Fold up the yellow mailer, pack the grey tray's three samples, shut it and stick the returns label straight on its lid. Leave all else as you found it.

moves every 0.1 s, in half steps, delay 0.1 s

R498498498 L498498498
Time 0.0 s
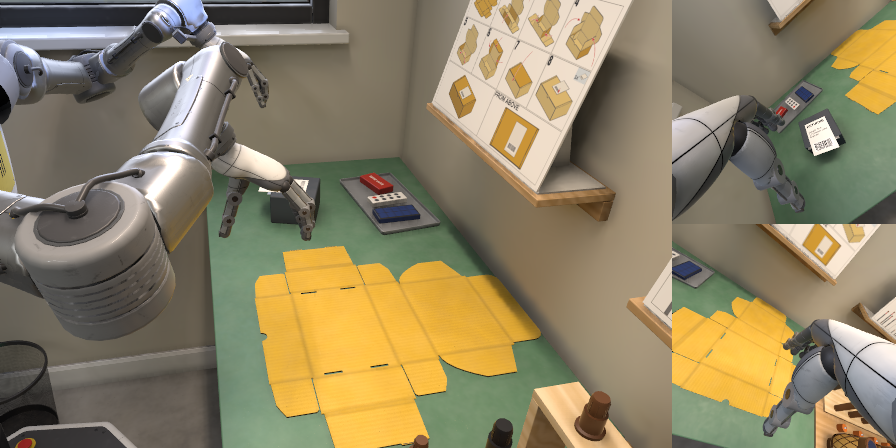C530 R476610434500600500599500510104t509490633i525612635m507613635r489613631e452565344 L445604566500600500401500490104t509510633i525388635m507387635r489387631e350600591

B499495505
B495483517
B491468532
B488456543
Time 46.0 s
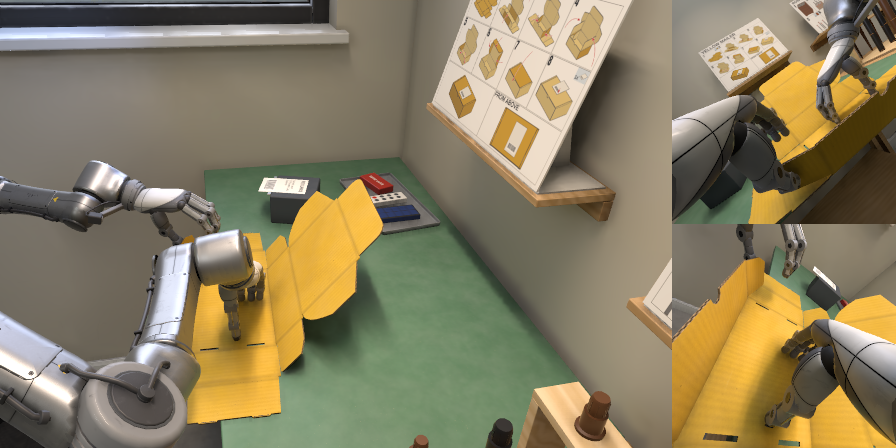C530 R460668453500600502509498600091t510497634i525604636m506605635r489605631e450612340 L433656495557582492419557511058t512488634i525413635m507413635r489412631e302637524

L537480449500530500500t501496499
L519486438500532500500t501495499
L501490433498534500500
L486496437498536500500
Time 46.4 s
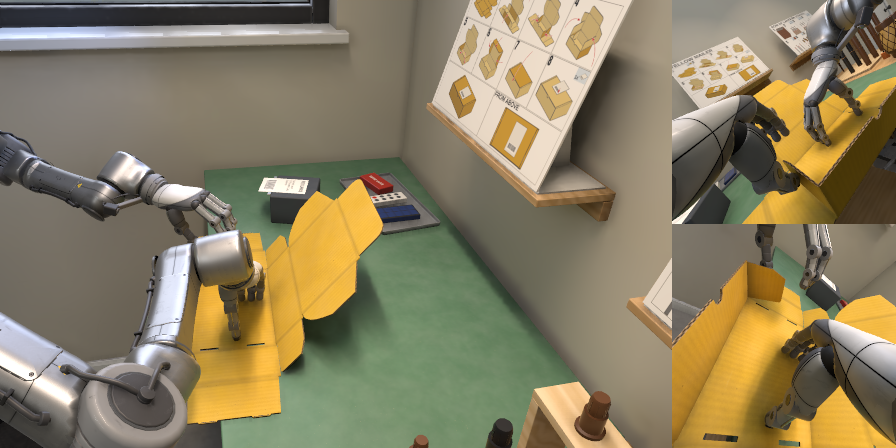C530 R460669453500600502509498600091t510497633i525604636m506605635r489605631e450612339 L442651485553582480424557531057t513487633i525413635m507413635r489412631e317629538

Rm499503500 L479502446498534500500t500497500
Rt501507501 L483504467498522502500
Rm500503501 L492494488t500498501
L491456507500510500500t500499501
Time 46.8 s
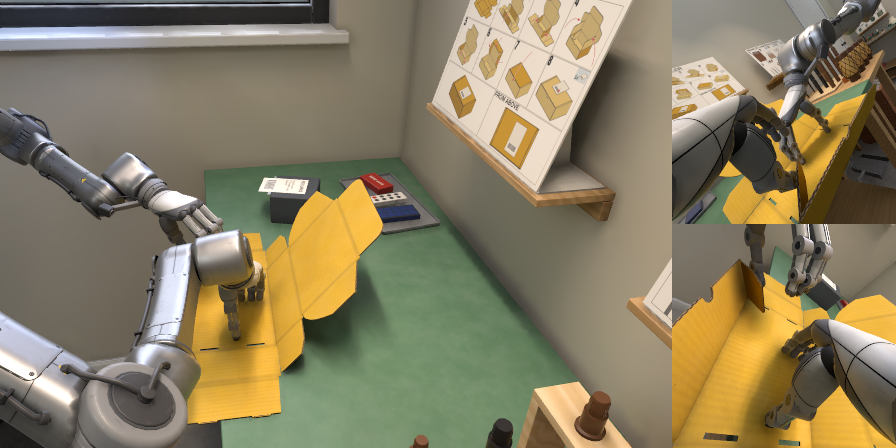C530 R460669453500600501509499600091t510497633i525604636m506605635r489605631e450612340 L439651474548582468432558546055t513484633i525413635m507413635r489412631e324621546

Rt501507502 L485422514500514500500
Rm500502501 L488438512500510500500t500501500
hold
Lt500502500
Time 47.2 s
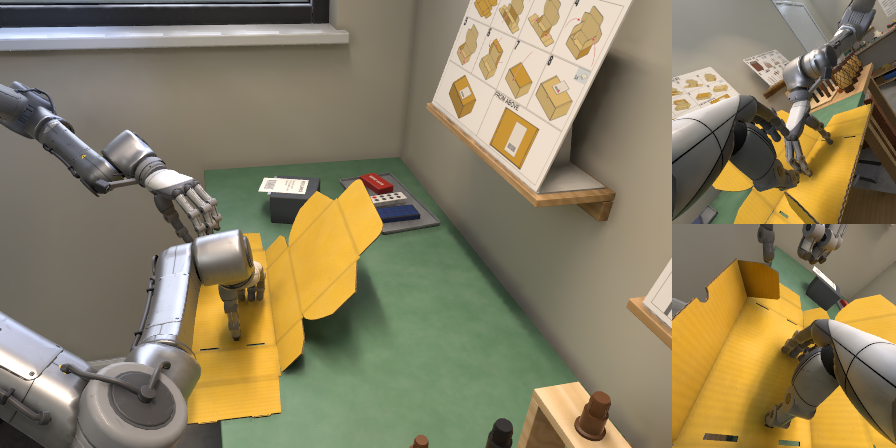C530 R460669453500600501509499600091t510497634i525604636m506605635r489605631e450612340 L437640476546582465436557551054t513483634i525413635m507413635r489412631e326608555

hold
hold
hold
hold
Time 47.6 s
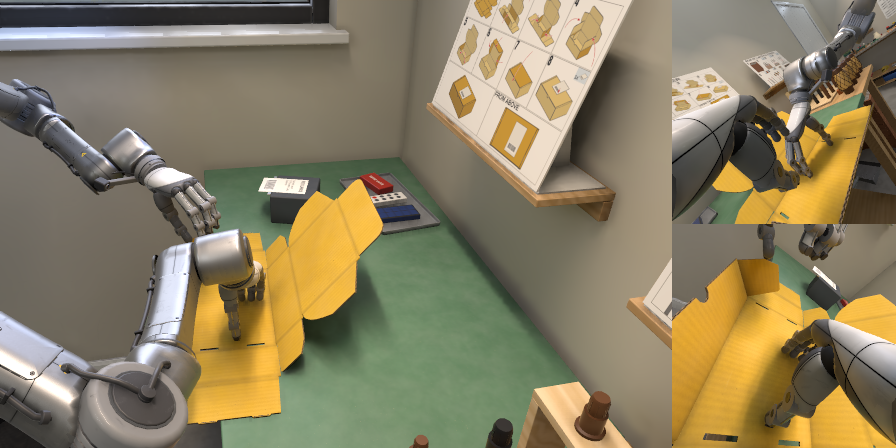C530 R460669453500600501509499600091t510498634i525604636m507605635r489605631e450612340 L437639476546582465436558551056t513485634i525413635m507413635r489412631e326608555

Rt501508500m499502501 L517502519505514493500
L534502538509526485500
Rm499501501 L544502552511530484500
L542502554511530482500
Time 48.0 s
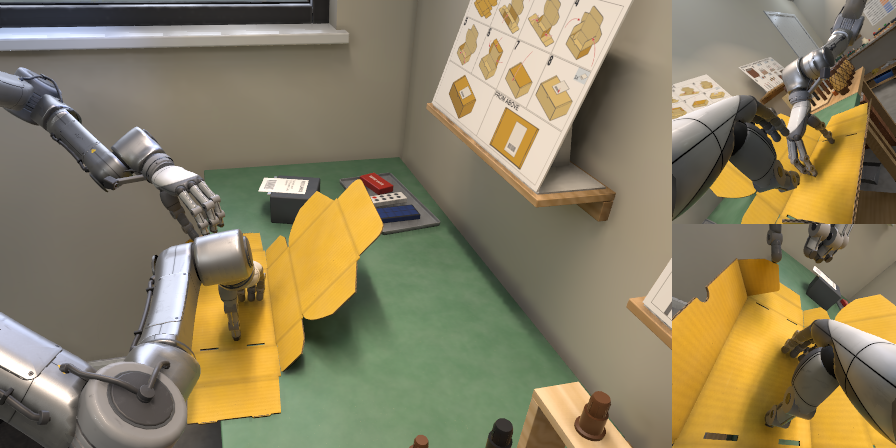C530 R460669453501600501509499600091t510498633i525604636m506605635r489605631e450612340 L440640479547580463444559558056t513485634i525413635m507413635r489412631e332599559

L540500553511530482500e576412521
Rm500501502 L540502553511532482500e573432510
Rt501508502m500500502 L542508552511532484500
L544518552511532484500
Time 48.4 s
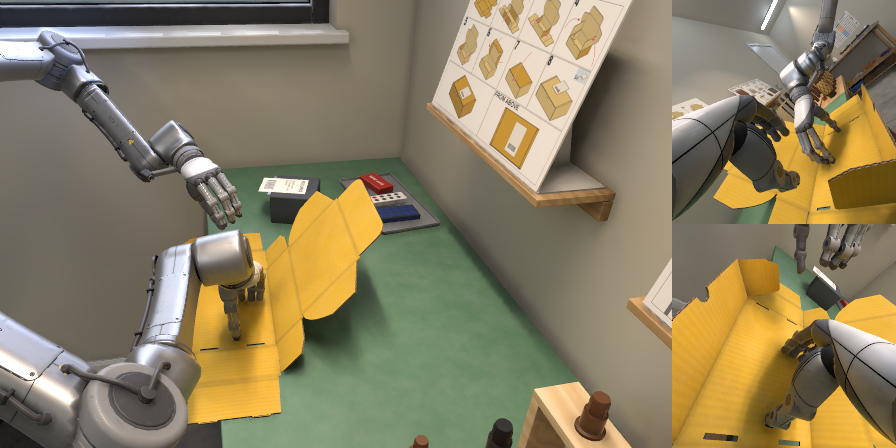C530 R460669453501600502509498600091t510497633i525604636m506605635r489605631e450612340 L448640490549577459467560573056t513485634i525413635m507413635r489412631e346581564

L546536552513530484500
R501520496t501509501 L547552555513530484500
L549560555513530484500
R501520496498500502500 L552562551511528484500
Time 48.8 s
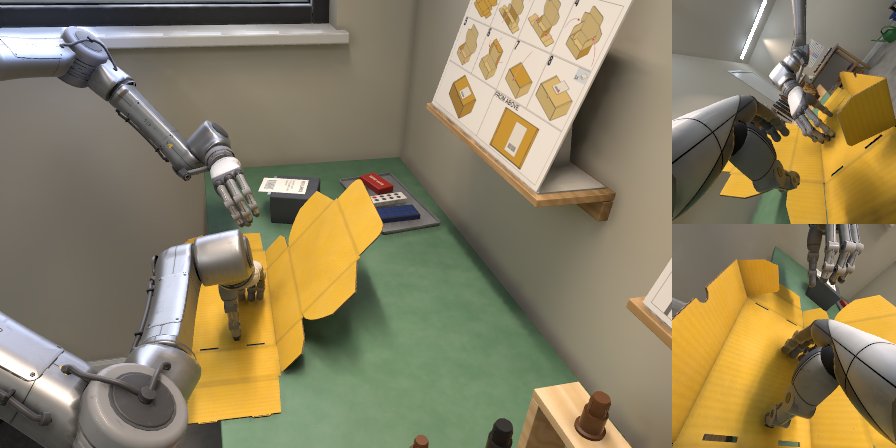C530 R460668453501600502509498600091t510497634i525604636m507604636r489605631e450612339 L458647502549574454492557582056t513485634i525413635m507413635r489412631e361581561

Rm499501501 L557562536508520487500
L558558516507512493500
L547542484
L531520459
